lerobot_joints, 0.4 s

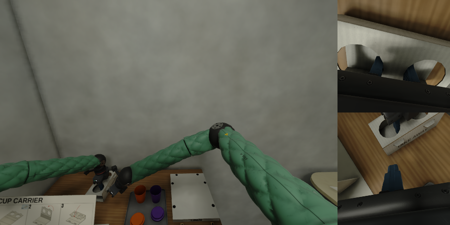R joints 90 12 -118 96 -128 32 -128, 765 221 885, 34 51 -79, 83 -55 0, 0. L joints 83 39 -113 75 92 -62 114, 895 325 794, 0 0 -100, 97 -23 0, 34. Torso joints 761. Base. Camera 160 -11 1563, 93 -15 -32, -16 -99 0
{"right_j1.pos": 89.5, "right_j2.pos": 12.3, "right_j3.pos": -117.6, "right_j4.pos": 96.1, "right_j5.pos": -127.6, "right_j6.pos": 32.3, "right_j7.pos": -127.6, "right_grip.pos": 0, "left_j1.pos": 83.4, "left_j2.pos": 39.0, "left_j3.pos": -113.4, "left_j4.pos": 75.0, "left_j5.pos": 91.7, "left_j6.pos": -61.6, "left_j7.pos": 113.5, "left_grip.pos": 31, "t1.pos": 761.5, "forward.pos": 0.0, "left.pos": 0.0, "turn_left.pos": 0.0}

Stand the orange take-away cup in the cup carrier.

{"right_j1.pos": 89.6, "right_j2.pos": 12.7, "right_j3.pos": -117.6, "right_j4.pos": 96.6, "right_j5.pos": -127.8, "right_j6.pos": 32.4, "right_j7.pos": -127.5, "right_grip.pos": 0, "left_j1.pos": 83.6, "left_j2.pos": 39.2, "left_j3.pos": -113.3, "left_j4.pos": 75.3, "left_j5.pos": 91.8, "left_j6.pos": -61.9, "left_j7.pos": 113.5, "left_grip.pos": 49, "t1.pos": 761.7, "forward.pos": 0.0, "left.pos": -0.1, "turn_left.pos": 0.0}
